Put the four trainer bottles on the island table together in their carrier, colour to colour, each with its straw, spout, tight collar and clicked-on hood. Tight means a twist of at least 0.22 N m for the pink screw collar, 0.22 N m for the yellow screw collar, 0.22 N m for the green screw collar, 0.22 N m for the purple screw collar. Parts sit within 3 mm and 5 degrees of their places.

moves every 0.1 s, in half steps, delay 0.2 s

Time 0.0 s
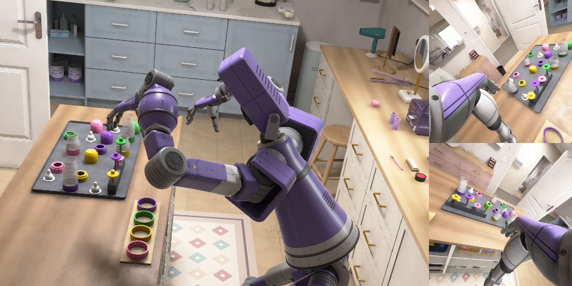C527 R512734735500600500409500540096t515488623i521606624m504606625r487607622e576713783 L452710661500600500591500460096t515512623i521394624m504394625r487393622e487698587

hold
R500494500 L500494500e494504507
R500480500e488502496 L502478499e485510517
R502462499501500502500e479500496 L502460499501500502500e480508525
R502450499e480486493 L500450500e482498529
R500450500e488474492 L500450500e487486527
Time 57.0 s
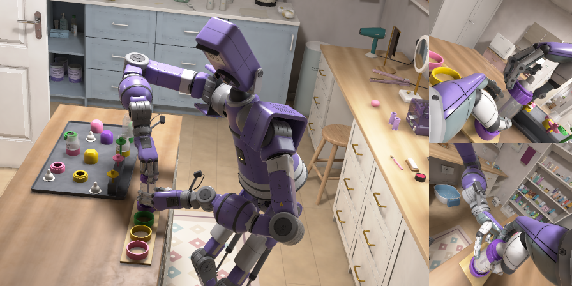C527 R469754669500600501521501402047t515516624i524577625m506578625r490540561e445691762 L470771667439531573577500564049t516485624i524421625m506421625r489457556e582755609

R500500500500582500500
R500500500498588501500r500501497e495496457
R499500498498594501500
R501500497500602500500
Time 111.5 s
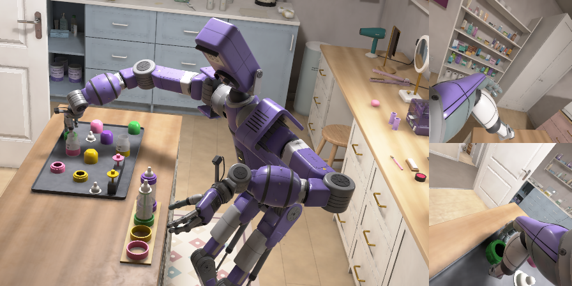C527 R376785787500600500463500593060t515509625i523585626m507583625r490540566e452710787 L495726570410542494493500600080t515501624i524405626m506406626r490460566e611714601

Rt500504500i500496500m500495500
Rt500504500i500496500m500495500
Rt500499500i500495500m499500500
Ri500495500m500501500
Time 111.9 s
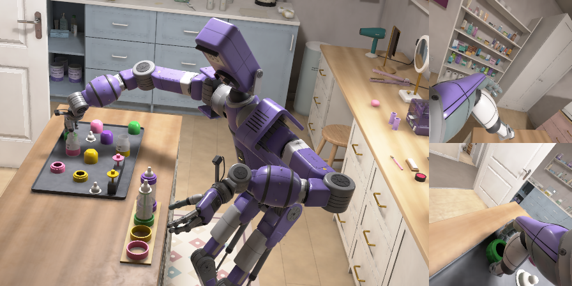C527 R376785787500600500463500593052t515512625i523580626m507578625r490540566e452710787 L495726570410542494493500600080t515501624i524405626m506406626r490460566e611714601

Ri500494500
Rt500504500i500499500m500498500
Rt500510499i500498499m500495499r500500498
Rt501516499i500496499m500493499r500500497
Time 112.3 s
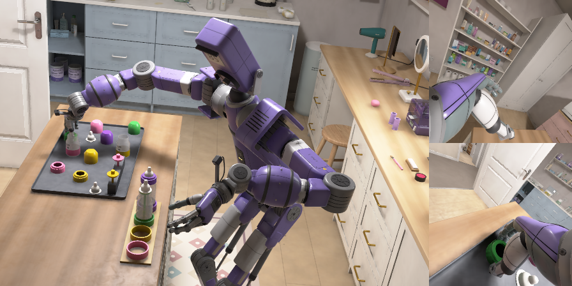C527 R376785787500600500463500593052t515510625i523576626m506578625r490540566e452710787 L495726570410542494493500600080t515501624i524405626m506406626r490460566e611714601

Ri500494499
R500496500t501514498i499492499m500492498r500500497 L499502503500502500500t500499500i500502500m500501500
R500474500r500500497 L499510518501508502500t500495501m500502500
R503448497e505472513 L497522536502514504500t500499500m500501500
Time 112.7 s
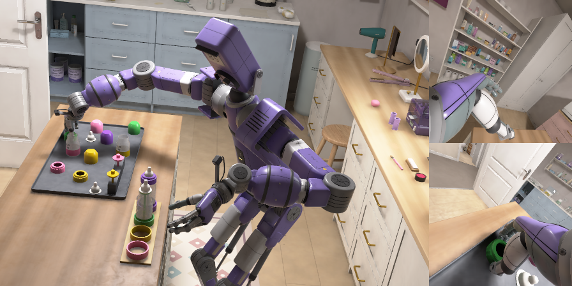C527 R376785787500600500463500593048t515514625i524577626m507577625r490540563e452710787 L494726570410542494494500600080t515501624i524406626m506406626r490460566e611714601

R511426485r500500497 L495532556502522504500
R520416470 L493540572502530504500
R525430461500488500500r500501497 L493544578500534506500
R527448461500476500500 L493544578500534506500
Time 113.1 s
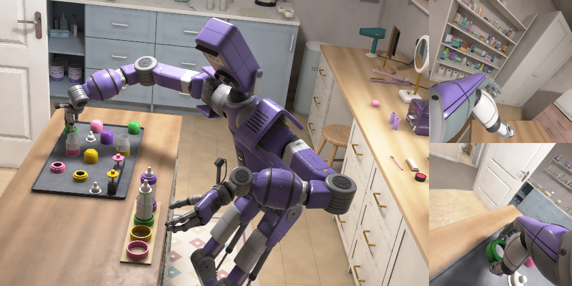C527 R377773785500600500463500593048t515513624i524576625m507576625r490540560e454703791 L494731580409540506506499600077t515499624i524407625m506407626r490460566e614718604

R529464460499468498500 L494540574502534506500e514510514
R529470455499462498500r500501499 L491542573502534504500e507502506
R531476450500462500500 L492546575502530504500
R534478447500464500500 L492544579502528504500
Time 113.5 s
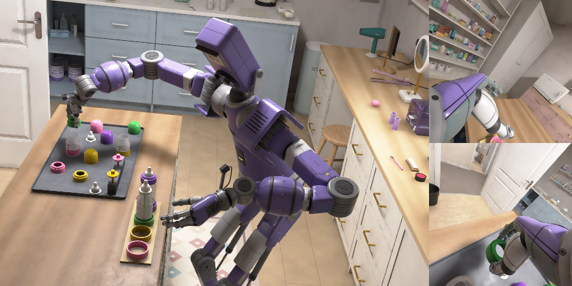C527 R383762776500600500446500584048t515513624i524576625m507576625r490541557e459701798 L492740597412536529531499595078t515500624i524407625m506407626r490460566e617721607

R538480445501462497500r500501499 L489546584502530504500
R540480440499462498500 L488548585502532506500
R539482438499462498500 L483550579502532506500
R541482437499462498500 L475552575502530504500
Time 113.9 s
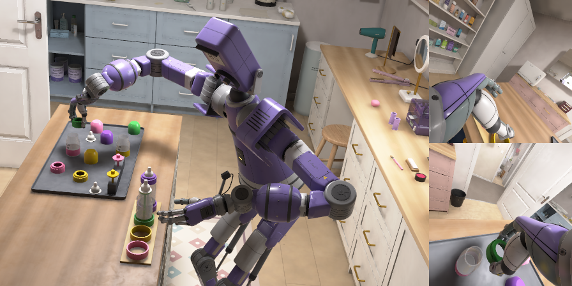C527 R391757764500600501424499565048t515513624i524576625m507576625r490542556e463701802 L490750616419533548551500586078t515500624i524407625m506407626r490460566e615728608

R540482440500464500500 L467552566501520502500
R541482437500462500500 L461552557
R541482437499462498500e503490501 L466542542e462558507
R540482440499464498500e500486500 L476528525
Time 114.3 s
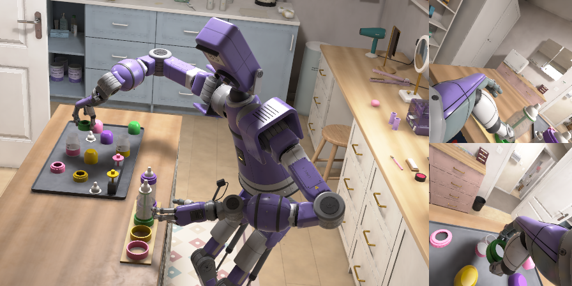C527 R400753751499600501409499541048t515513624i524576625m507576625r490543556e464701804 L485761632428530563566501575078t515500624i524407625m506407626r490460566e607741608

R541482437497462499500 L487514510
R543484437499462498500 L494504502
R542484435500462500500
R544484434500462500500
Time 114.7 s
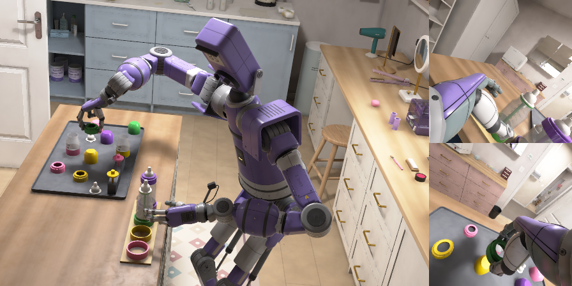C527 R409749737500600500401500514048t515513624i524576625m507576625r490543556e464698803 L480766637428530563566501575078t515500624i524407625m506407626r490460566e603746609

R544486434499462498500
R544486434499462498500
R542486435499462498500e487482479
R541488437500464500500
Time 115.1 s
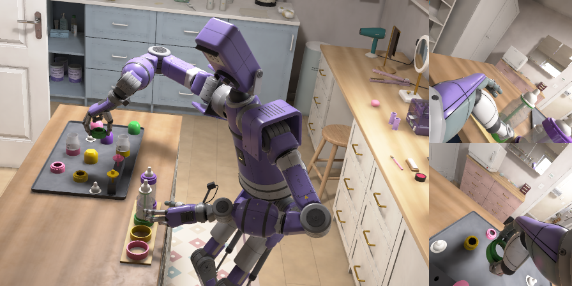C527 R418746723500600501401500485048t515513624i524576625m507576625r490543556e461697799 L480766637428531562566501575078t515500624i524407625m506407626r490460566e603746609

R540488440498462501500
R539490443497462499500
R540490440499462498500
R538492441500464500500
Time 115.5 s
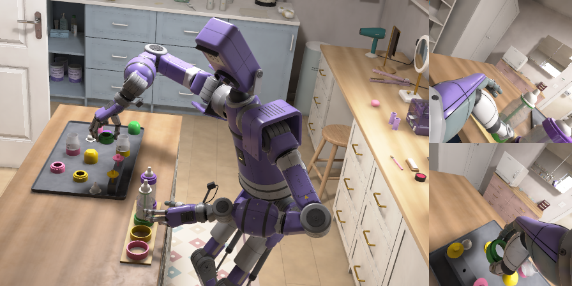C527 R427743709500600500409500458048t515513624i524576625m507576625r490543556e458694794 L480766637428531562566501575078t515500624i524407625m506407626r490460566e603746609

R540492440500462500500e483484470
R540494440499462498500e484482466
R539492438499462498500e482484462
R540494440500464500500e482488462
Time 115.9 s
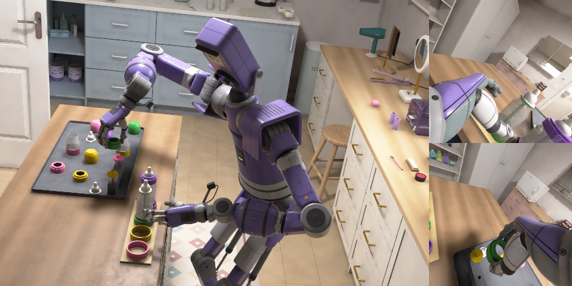C527 R436741696500600500425500434048t515513624i524576625m507576625r490543556e454690787 L480766637428531562566501575078t515500624i524407625m506407626r490460566e603746609

R540494440498462501500e484488457
R540494440499462498500
R541492437499462498500
R541494437498464501500
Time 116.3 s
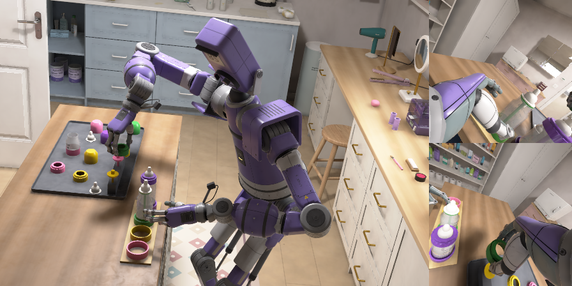C527 R445740683500600500446500416048t515513624i524576625m507576625r490543556e450688777 L480766637428531562566500575078t515500624i524407625m506407626r490460566e603746609

R543496437498462501500
R541494437500462500500
R541494437499462498500e491490441
R539494438499464498500
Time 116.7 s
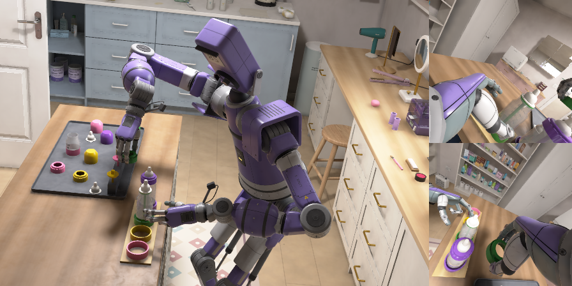C527 R454739669500600500472500404048t515513624i524576625m507576625r490543556e446687765 L480766637428531562566501575078t515500624i524407625m506407626r490460566e603746609

R537496443498464501500
R538500445498462501500
R534502451500462500500
R529506455500466500500
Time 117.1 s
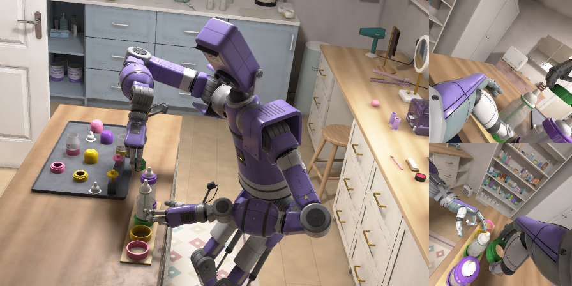C527 R462738656500600500500500400048t515513624i524576625m507576625r490543556e445686751 L480766637428531562566500575078t515500624i524407625m506407626r490460566e603746609

R520516466500480500500
R516524476
R508518488e501502487
R503508497e501496497
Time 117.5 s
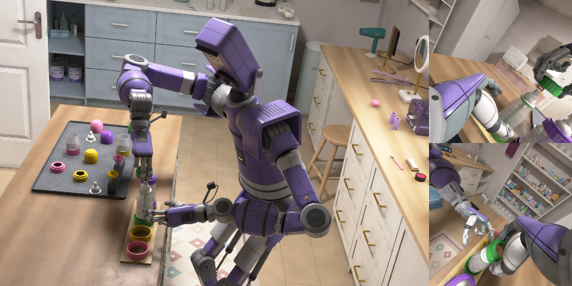C527 R468740647500600501520501402048t515513624i524576625m507576625r490543556e445690742 L480766637428531562566500575078t515500624i524407625m506407626r490460566e603746609

hold
Rt502514499
hold
hold
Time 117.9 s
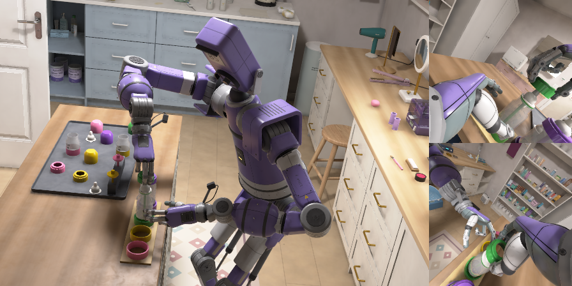C527 R469742646500600500520501402048t515513624i524576625m507576625r490543556e445689741 L480766637428531562566501575078t515500624i524407625m506407626r490460566e603746609

hold
R500512500t501524496i499488498m499489497 L489504509t500495500i500505500m500505500
R501528502t502535491i498482496m499484495r500500501 L474510521
R501538502499500498500t502537490i498481496m499483495 L463516531t500495500
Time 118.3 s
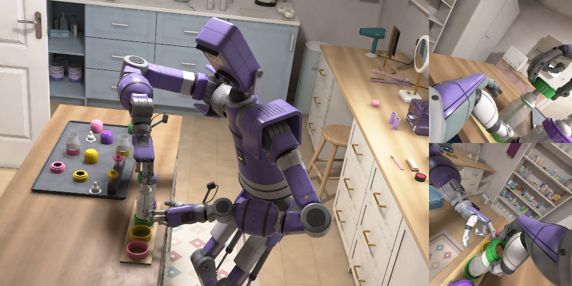C527 R469743646500600500520500402048t516513625i524576625m506576625r490543556e445690741 L479767638428531563566500575076t515499624i524408626m506408626r490460566e602747609

R498536501t502538489i498480495m500482494r500501500 L460516534t500495500i500505500m500505500
R500534500 L467514529t500495500i500505500m500505500
R502528499 L478510520t500495500i500505500m500505500
R502526499 L489506509t500495500i500505500m500505500
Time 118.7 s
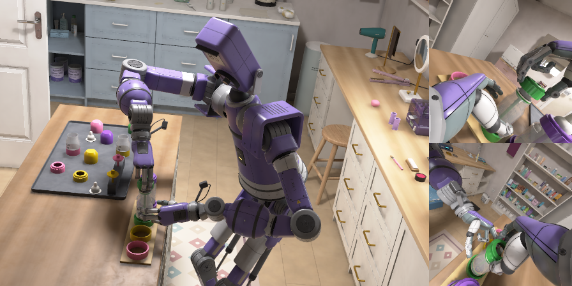C527 R468750647501600500520500402046t517515625i524576625m506575625r490543557e444694741 L472770644428530563566501575065t515493624i524414625m506414626r490460566e594756612

R500520500 Lt500495500i500505500m500505500
R498514501 L500500500t500496500i500505500m500506500
Lt500496500i499500500m500501500
Lt500494500i499503500m500503499
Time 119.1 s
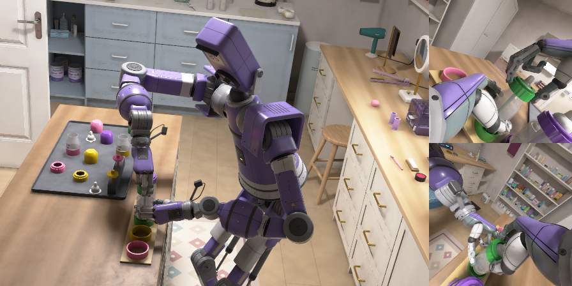C527 R469754647500600500520500402046t516514624i524576625m506575625r490544556e444696741 L470771646428531562566501575054t515488624i524419626m506419626r490460566e592757613

Lt501480497i499510499m500510497r500500498
R500502500498502501500t501535491i498481496m500483495 Lt502468493i499517497m500517495r500500497
R499502498498512501500t500532493i498483497m500485496e501488502 Lt503466491i499519497m499518495
R499502498500526500500t500529493i498485497m500486496 Lt503465490i498520496m499520494r500500497
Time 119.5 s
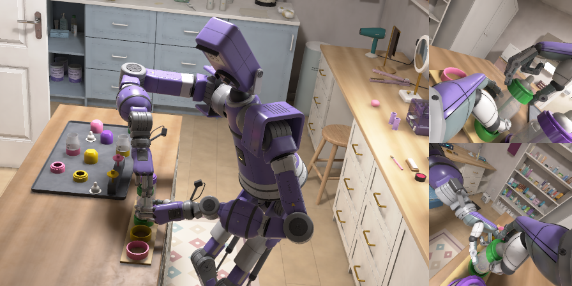C527 R469755647500600500519500402046t517514624i524576625m506575625r490544556e444696741 L470771646428531562566501575050t515485624i524420625m507420625r490460564e592757613

R497502499500550500500t500527494i498486497m500487496e502492495 Lt503465490r500500497
R498502501500572500500t501526495i499487498m500488497
R498504501500588500500t501525495 Lr500500497
R497502499500596500500t501524496i499488498m500489497
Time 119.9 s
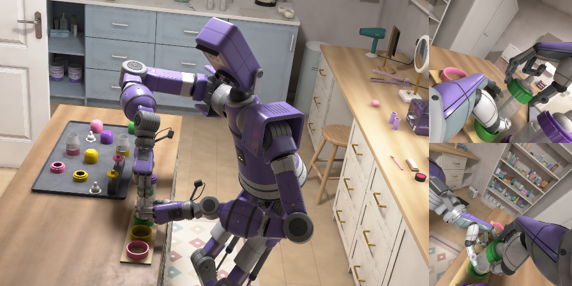C527 R469755647501600500477500403047t515514624i524576625m506575625r490544556e444694740 L470771646428531563566501575049t515485624i523421625m506421625r490460560e592757613

R497502499500598500500e518496428
R497502499501598502500t502524496 Lm500519495r500499498
R498502501501598502500
R500502500501598502500t503524496i498489498e534502415
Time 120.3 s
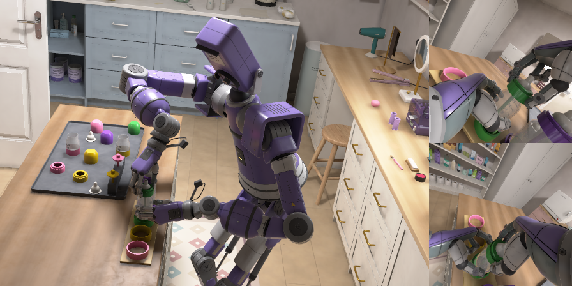C527 R468755647501600500424500435047t514513624i524575625m507575625r490544556e447693727 L470771646428531562566501575049t515484624i523420625m506421625r490459558e592757613

R500502500501598502500 Lr500499499
R500502500503596501500e546484423
R500502500503568501500e537472448
R500502500501530502500
